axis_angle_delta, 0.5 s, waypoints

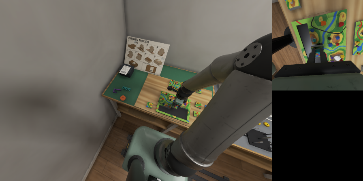R 380 10 85, 0 0 -100, 99 -12 0, 15. Base. Camera -3 176 725, 51 20 -84, 37 -93 0

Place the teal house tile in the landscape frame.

position: -0.1 -0.6 -1.7; rotation: -0.06 -0.01 1.00 6.5; gripper: 0.0
base: 0.0 0.0 0.0
